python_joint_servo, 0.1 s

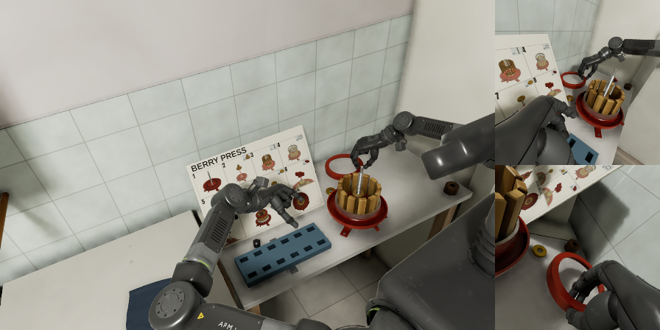R joints 65 58 -75 57 121 -48 -61, 570 -430 56, 9 8 -99, 76 63 12, 12, tips 15 33 124, 24 60 125, 7 59 125, -10 43 56, -22 42 51. L joints 70 30 -75 83 118 -52 3, 457 -31 172, -55 -50 -67, -67 74 0, 59, tips 15 3 124, 15 -97 126, 7 -44 74, -10 -40 66, -21 -39 60. Torso joints 314. Base. Camera -66 387 883, 69 -37 -62, -54 -83 -10
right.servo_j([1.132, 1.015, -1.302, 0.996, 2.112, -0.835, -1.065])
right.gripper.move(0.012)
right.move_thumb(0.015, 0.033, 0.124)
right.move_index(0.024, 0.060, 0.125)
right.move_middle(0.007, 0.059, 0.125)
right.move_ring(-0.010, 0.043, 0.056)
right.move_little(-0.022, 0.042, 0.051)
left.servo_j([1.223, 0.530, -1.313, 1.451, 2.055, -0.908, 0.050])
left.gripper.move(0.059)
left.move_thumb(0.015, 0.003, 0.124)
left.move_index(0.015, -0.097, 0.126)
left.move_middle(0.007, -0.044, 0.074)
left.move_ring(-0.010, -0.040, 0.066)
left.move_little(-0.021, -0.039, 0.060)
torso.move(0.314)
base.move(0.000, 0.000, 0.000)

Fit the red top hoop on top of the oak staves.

right.servo_j([1.146, 1.029, -1.300, 1.019, 2.102, -0.844, -1.048])
right.gripper.move(0.000)
right.move_thumb(0.017, 0.052, 0.117)
right.move_index(0.022, 0.051, 0.122)
right.move_middle(0.006, 0.050, 0.121)
right.move_little(-0.021, 0.042, 0.051)
left.servo_j([1.223, 0.531, -1.313, 1.452, 2.055, -0.907, 0.050])
